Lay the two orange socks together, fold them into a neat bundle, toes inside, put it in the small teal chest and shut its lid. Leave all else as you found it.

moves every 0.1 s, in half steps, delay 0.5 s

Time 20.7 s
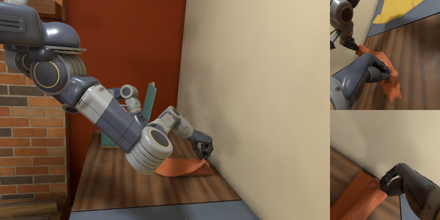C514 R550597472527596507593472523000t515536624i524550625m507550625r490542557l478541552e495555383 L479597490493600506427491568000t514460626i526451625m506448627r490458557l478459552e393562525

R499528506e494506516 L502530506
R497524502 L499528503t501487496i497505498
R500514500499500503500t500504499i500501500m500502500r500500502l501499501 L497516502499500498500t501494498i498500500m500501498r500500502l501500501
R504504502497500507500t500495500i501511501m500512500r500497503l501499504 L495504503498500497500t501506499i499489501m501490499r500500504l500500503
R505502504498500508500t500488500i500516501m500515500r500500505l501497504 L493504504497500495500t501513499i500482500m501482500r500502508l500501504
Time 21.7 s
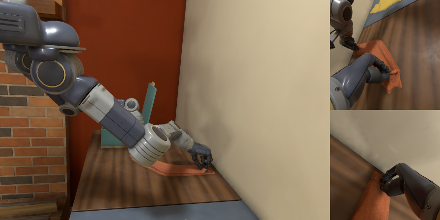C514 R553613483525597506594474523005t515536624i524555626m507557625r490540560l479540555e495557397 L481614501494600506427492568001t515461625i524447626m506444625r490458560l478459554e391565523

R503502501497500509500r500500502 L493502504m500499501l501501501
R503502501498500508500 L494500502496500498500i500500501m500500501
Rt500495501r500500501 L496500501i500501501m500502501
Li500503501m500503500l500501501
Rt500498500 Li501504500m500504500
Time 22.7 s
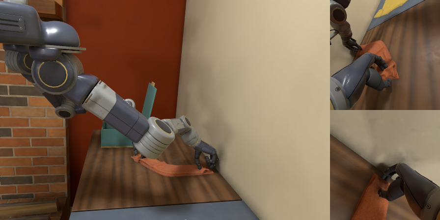C514 R556613483512599503596488523034t515521624i524569625m507569625r490540566l478539559e497553401 L480614503500600500427500568035t515476624i523426625m506427625r490460566l478461559e386568522

R498456489500500500500t500501500 L502452496e507484517
R495440470t500502499e513482465 L509440489i499500500m500499500e518476519
R492436448t500503499e510482446 L518436481i500499500e527474516
R490438430 L526438473500498500500e535472510
R487446420499498503500t500494500i500507500m500507500 L529448468500496500500t500505500i500494500m500494500e538474506
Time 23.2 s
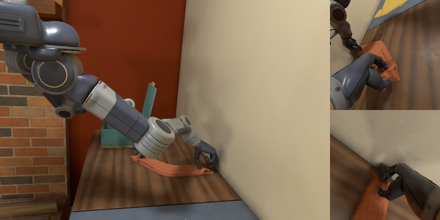C514 R555612483512599503596488523033t515521625i524569625m507569625r490540566l478539559e498553401 L480613503500600500427500568030t515476624i524431625m506432625r490460566l479461559e386567522

R489454414498496504500t500491500i500509500m500509500 L531458467500494500500
R488462410498494504500 L534470468500488500500m500496500
R487468405499492506500t500496500 L534482468499484498500i500499500
R487474405497492507500e470488419 L534488465501482497500
R487476405497492507500e468482423 L534492465502482499500
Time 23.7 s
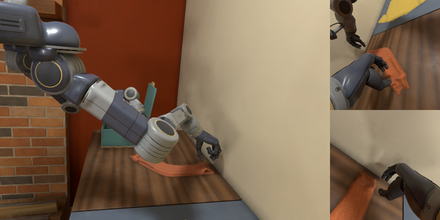C514 R554597471512599503596488524031t515524624i524570625m507570625r490540566l478539559e499550389 L485597499500600500426500567031t515476624i524431625m506431625r490460566l479461559e391562526

R487476405497492507500e463484426 L534492465500480500500
R486476406497490507500e458484429 L534492465500480500500
R487476408497490507500e457480435 L534492468501482497500
R486476411497492507500e456480441 L531492467501482497500
R489478421499492506500e461482452 L529494471500484500500
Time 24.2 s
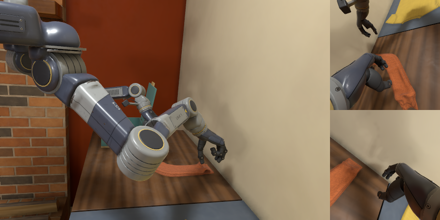C514 R551588446508600502595492530048t515515624i524578625m507578625r490540566l478539559e493549366 L495591489500600500418500557040t515481624i524426625m506426625r490460566l479461559e401558525

R491484439498494504500 L522494478500488500500
R493490461 L513496487499492498500
R494494484499498503500
L497498499
R497498499500500500500
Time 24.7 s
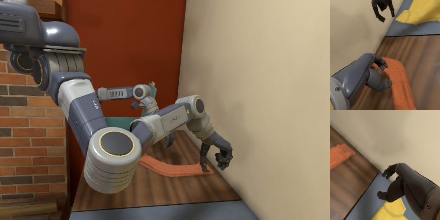C514 R548582420502600501593498538048t515515624i524578625m507578625r490540566l478539559e480544346 L505589480500600500409500542040t515481624i524426625m506426625r490460566l479461559e410555520

hold
L497506499
R498498501 L500526500500498500500
R498498501 L500548500
L498568501500498500500
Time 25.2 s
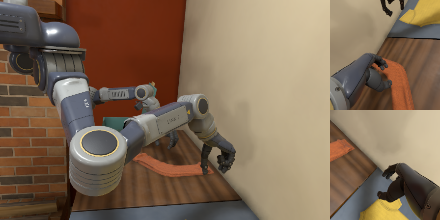C514 R547580413500600500592500540048t515515624i524578625m507578625r490540566l478539559e475542341 L507589478500600500407500537040t515481624i524426625m506426625r490460566l479461559e413554517

L498572501502498499500e491518487
L500562500
L500548500
L497538499
L497528499500498500500
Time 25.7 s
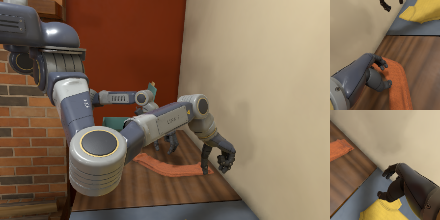C514 R547580413500600500592500540048t515515624i524578625m507578625r490540566l478539559e475542341 L508597478500600500407500536040t515481624i524426625m506426625r490460566l479461559e412556516

L497524499
L497520502
L498510501
hold
hold
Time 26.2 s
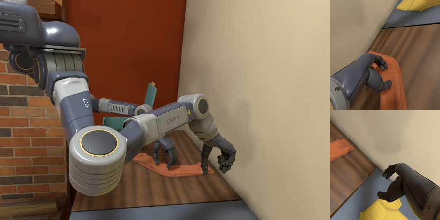C514 R547580413500600500592500540048t515515624i524578625m507578625r490540566l478539559e475542341 L508611478500600501406500535040t515481624i524426625m506426625r490460566l479461559e410560513

Lt500495500i500504500m500504500
hold
L494506502i500504500m500504500
Lt500496500i500504500m500504500
Li500504500m500504500
Lt500496500i500504500m500504500
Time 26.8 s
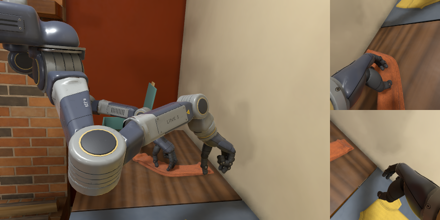C514 R547580413500600500592500540048t515515624i524578625m507578625r490540566l478539559e475542341 L508614478500600500406500535040t515481624i524426625m506427625r490460566l479461559e410561512

Lt500496500i500504500m500504500
Lt500496500i500504500m500504500
Lt500496500i500504500m500504500
Lt500496500i500504500m500504500
Lt500495500i500504500m500504500
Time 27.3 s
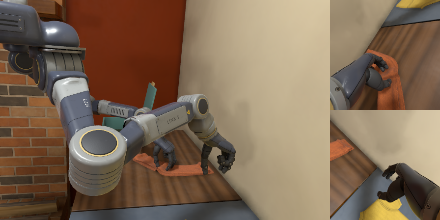C514 R547580413500600500592500540048t515515624i524578625m507578625r490540566l478539559e475542341 L508614478501600500406500535030t515477624i524432625m506432625r490460566l479461559e410561512

Lt500495500i500504500m500504500
Lt500495500i500504500m500504500
Lt500494500i500504500m500504500
Li500504500m500504500
Lt500493499i500504500m500505500
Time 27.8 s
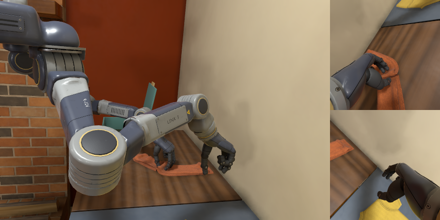C514 R547580413500600500592500540048t515515624i524578625m507578625r490540566l478539559e475542341 L508614478500600500406500535021t515473624i524437625m506437625r490460566l479461559e410561512

Lt500493499i500504500m500505500
Lt500493499i500505500m500505500
Lt500494500i500505500m500506500
Lt500499499i500506499m500504499
Lt500496499m500502499
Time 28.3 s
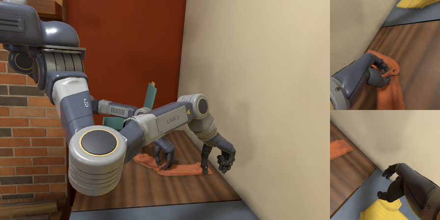C514 R547580413500600500592500540048t515515624i524578625m507578625r490540566l478539559e475542341 L508614478500600500406500535010t515468625i524443625m506443625r490460566l479461559e410561512

Lt501490498i498504499m499504498r500500499l500500499
Lt501487497i498504499m499506498r500500497l500500497
Ll501500497
Lt501487496r500500497
Li499505498r500500497l501499498
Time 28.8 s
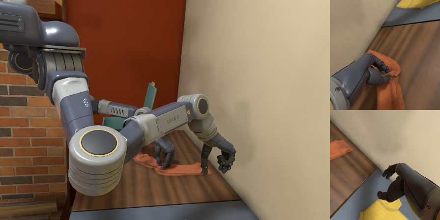C514 R547580413500600500592500540048t515515624i524578625m507578625r490540566l478539559e475542341 L509614478501600500406500535004t515466626i525448626m507447626r490460566l479461559e410561512

Ll500500498
Lr500500497l500500498
Lr500500497l500500498
L497502499
L499484498r500499498l500499499
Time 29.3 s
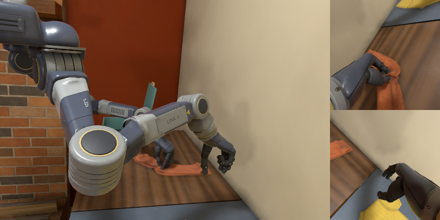C514 R547580413500600500592500540048t515515624i524578625m507578625r490540566l478539559e475542341 L509614478501600501406500535002t515465626i524449626m506447626r490460563l479461556e410561512

L505464497l500499499
L511446495l500499499
L516438492r500498499
L527426490e537458502
L536418486e547448495
L542414484499500498500e549446487
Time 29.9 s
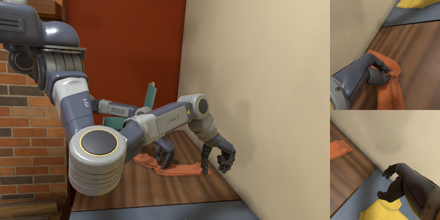C514 R547580413500600500592500540048t515515624i524578625m507578625r490540566l478539559e475542341 L509613478500600501406499535002t515465625i525449626m506448626r490460559l478460553e411560512

L546414482498500497500e547444481
L547414481499500496500
L549418480498500494500
L549424480497500492500
L544432483497500492500
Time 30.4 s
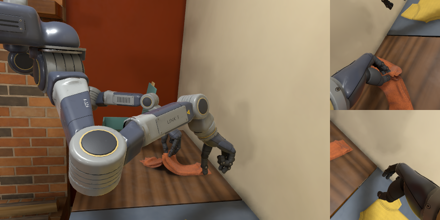C514 R547580413500600500592500540048t515515624i524578625m507578625r490540566l478539559e475542341 L515595475500600501406500535002t515465625i525449626m506448626r490458558l478459552e419551512

L533448488498500494500
L519466492499500496500
L507484496
hold
hold
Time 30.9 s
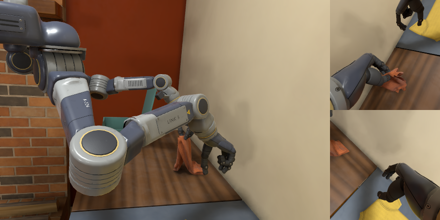C514 R547580413500600500592500540048t515515624i524578625m507578625r490540566l478539559e475542341 L530573470504600499406504535002t515465625i525449626m506448626r490458558l478459552e431537505

L496498501
hold
hold
hold
hold
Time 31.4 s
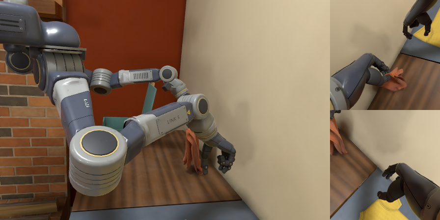C514 R547580413500600500592500540048t515515624i524578625m507578625r490540566l478539559e475542341 L535565468507600498406507535002t515465625i525449626m506448626r490458558l478459552e434531500

hold
L484516506498500497500
L469534511498500494500
L457548519497500492500
L452554518496500491500e452560544
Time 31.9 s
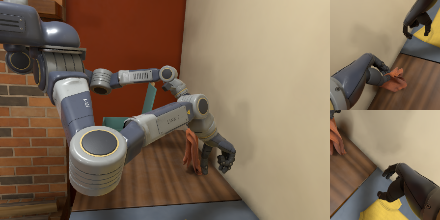C514 R547580413500600500592500540048t515515624i524578625m507578625r490540566l478539559e475542341 L535565468507600498406507535002t515465625i525449626m506448626r490458558l478459552e434531501

L447558518497500492500
L446556517497500492500
L446556517497500492500
L446558519497500492500
L446556519496500493500
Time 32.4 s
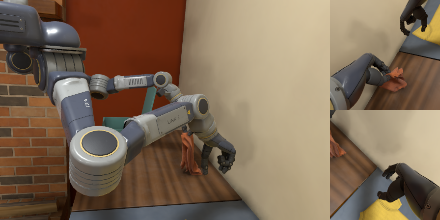C514 R547580413500600500592500540048t515515624i524578625m507578625r490540566l478539559e475542341 L530572470511599497407511535002t515465625i525449626m506448626r490458558l478459552e429539507

L446556519496502493500
L449552517497502492500
L450550519498500494500
L449550517498500494500e438536498
L452548518498500494500
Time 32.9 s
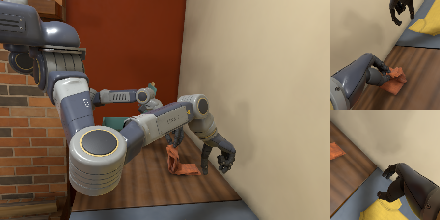C514 R547580413500600500592500540048t515515624i524578625m507578625r490540566l478539559e475542341 L517588475519598494408520534002t515465625i525449626m506448626r490458558l478459552e412557515

L455544515498500497500
L459536515498500497500
L464528512
L471518510i498505498
L480508506t501493498i499499500m500500498r500500502l501500501
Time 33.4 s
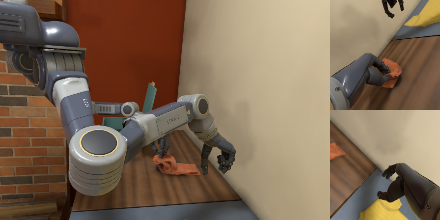C514 R547580413500600500592500540048t515515624i524578625m507578625r490540566l478539559e475542341 L503602480525596491410527534002t515465625i525449626m506448626r490458558l478459552e393570515

L489502505t500503499i500488501m500490499r500500504l500500502
L494498502t500510499i499484500m500485499r500503505l500501504
L494498502t500512499i500485499m500485499r500502506
L494498502t500509500i499491499m500491500
L492498503m500497500r500500502l500500502
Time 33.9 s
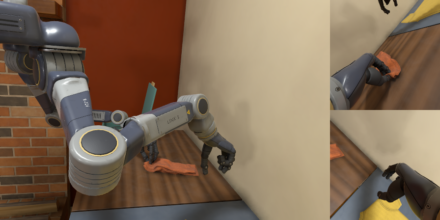C514 R547580413500600500592500540048t515515624i524578625m507578625r490540566l478539559e475542341 L493611483528595490411530533002t515465625i525449626m506448626r490458558l478459552e380577512

Lt500501500r500500502
L493498500l500500502
L493496500
L494496502l501501502
hold
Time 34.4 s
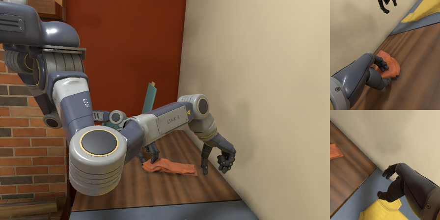C514 R547580413500600500592500540048t515515624i524578625m507578625r490540566l478539559e475542341 L492611484528596490410530533029t515475624i524432625m506431625r490460565l478460556e378577511

hold
hold
R487500520500504500500 L488482503
R478504543500508500500 L479464509
R468506567500512500500 L474456512
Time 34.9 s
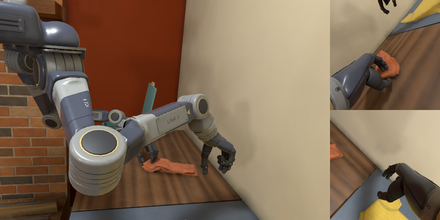C514 R547580413500600500592500540048t515515624i524578625m507578625r490540566l478539559e475542341 L491611484528596490410529533030t515476624i523431625m506431625r490460567l478460559e377578511

R462508583500514500500e545514549 L475450517
R458510593499514498500e551512559 L470434527
R458510593499516498500e554514570 L465420538
R457510594500516500500e553514580 L462412540
R457510594500516500500e549514588 L461408543
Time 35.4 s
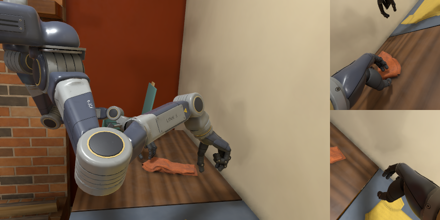C514 R544581419500600500593500536048t515515624i524578625m507578625r490540566l478539559e477543343 L488606485528596490410530533030t515476624i523431625m506431625r490460567l479461560e376578511

R458510593500516500500e544510596 L462408547
R458510593500516500500e538508600 L464408550499498503500
R455510592500516500500e529508605 L470410556501494504500
R455510592500516500500e521506608 L476414562500492507500t500505500i500495500m500495500
R459510590500514500500e513502607 L483418569500488507500
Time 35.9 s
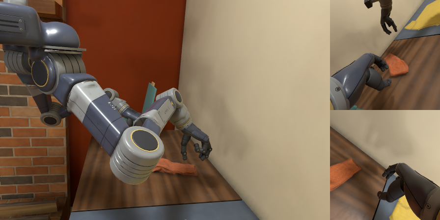C514 R533584445500600500597500522048t515515624i524578625m507578625r490540566l478539559e490547360 L479586494528595490410530533030t515476624i523431625m506431625r490460567l479461560e372576516

R462508583500514500500e504500600 L489424574501484509500
R468506564500512500500e498498580 L495428580502482513500
R478504546502508499500e496498555 L499430582502480513500
R488500522 L502432583502480513500
L502432583502480513500
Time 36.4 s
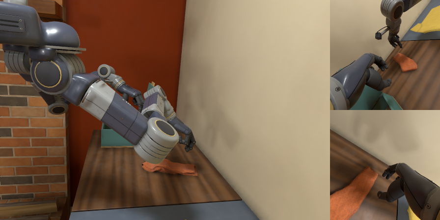C514 R522587470500600500600500507048t515515624i524578625m507578625r490540566l478539559e499550388 L472562510525597492408526529035t515478624i523428625m506428625r490460567l479461560e372565529

R501498497 L504432582502478513500e521418532
R501500497 L504434582504478514500
L502436583504480514500
L502438578503480512500
L500450562501484509500
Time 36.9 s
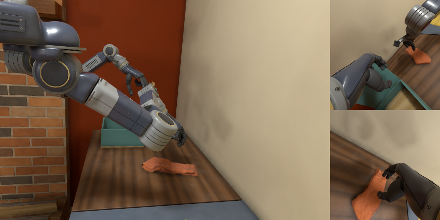C514 R516589484500600500600500499048t515515624i524578625m507578625r490540566l478539559e499549406 L471543533514599496402515512040t515481624i523426625m506426625r490460567l479461560e377547542

L500464540502490506500
L499482520502494503500
hold
L499498498
L499498498
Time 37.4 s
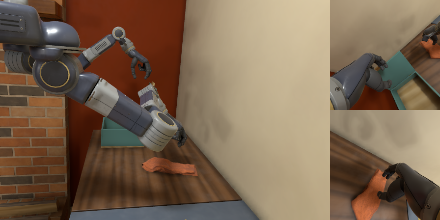C514 R516589484500600500600500499048t515515624i524578625m507578625r490540566l478539559e499550406 L471526555502600500400502493040t515481624i523426625m506426625r490460567l479461560e384525548

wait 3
R501498497 L499500496
hold
hold
R499500498
hold
R497510495
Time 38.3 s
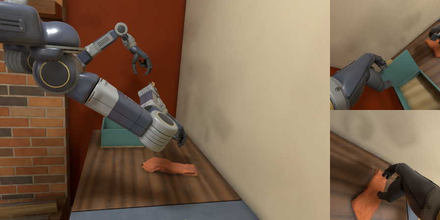C514 R516589483500600500600500499048t515515624i524578625m507578625r490540566l478539559e499550406 L471522560500600500401500489040t515481624i523426625m506426625r490460567l479461560e386519548

R494530492500502500500
R494550487500506500500
R493566483500508500500e483528489
R493568483500506500500e485526488
R493558486500506500500e486522493
R493544490
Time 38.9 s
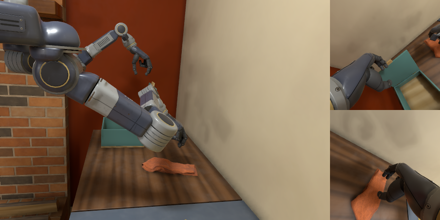C514 R516590483500600500600500499048t515515624i524578625m507578625r490540566l478539559e499550405 L472523560500600500401500489040t515481624i523426625m506426625r490460567l479461560e386519548

R496532493
R498528497
R501526497
R499520498
hold
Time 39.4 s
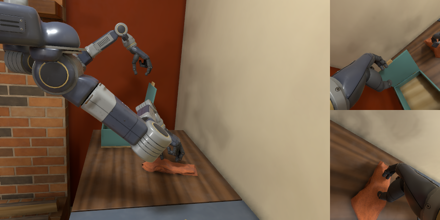C514 R515606480500600500600500494048t515515624i524578625m507578625r490540566l478539559e495557403 L472523559500600500401500489040t515481624i523426625m506426625r490460567l479461560e386519548

Rt500506500i500496500m500497501
Ri500495500m500496501
Rt500506500
Rt500505500i500495500m500496500
Rt500505500m500496500
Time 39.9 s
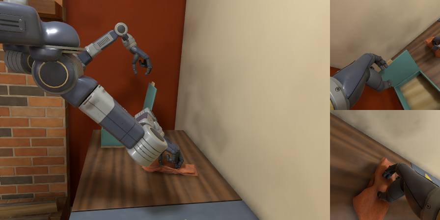C514 R515613479500600500600500493048t515514624i524578625m507578625r490540566l478539559e493560402 L471523559500600500401500489040t515481624i523426625m506426625r490460567l479461560e386519548

Rt500505500i500496500m500496500
Rt500505500i500495500m500496501
Rt500505500m500496501
Rt500506500i500495500m500496501
Rt500506499i500495500m500496500
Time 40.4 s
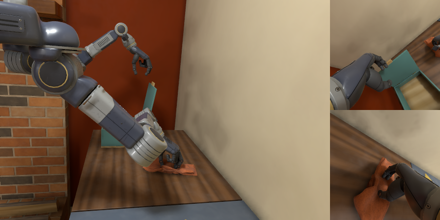C514 R515613479501600500600499493041t515519625i524574625m507575625r490540566l478539559e493560402 L471523559500600500401500489040t515481624i523426625m506426625r490460567l479461560e386519548

Rt500507499i500495500m500495500
Ri500495500
Rt500505500i500494500m500496501
Rt500505500i500494500m500496501
Rt500505500i499494500m500496501
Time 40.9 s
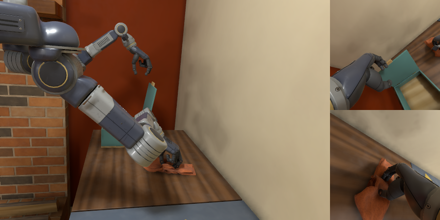C514 R515613479501600500600499493032t515522625i524569625m507570625r490540566l478539559e493560402 L471523559500600500401500489040t515481624i523426625m506426625r490460567l479461560e386519548

Rt500506499i499493499m500495500
Rt501507499i499493499m499495500
Ri500493499m499495500
Rt501502499i500494499m500495500
Ri500493499m500501500
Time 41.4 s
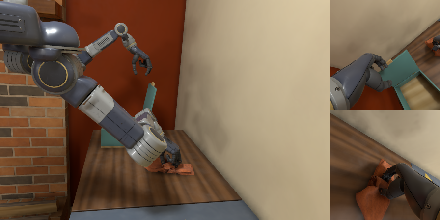C514 R515613479501600500600499493021t515527625i524562626m507564625r490540566l478539559e493560402 L471523559500600500401500489040t515481624i523426625m506426625r490460567l479461560e386519548

Ri499493499m500501500
Ri499495500
Rt501506499i499498499m500498500r500500499
Rt501510498i498496498m500496499r500500497l501501498
hold
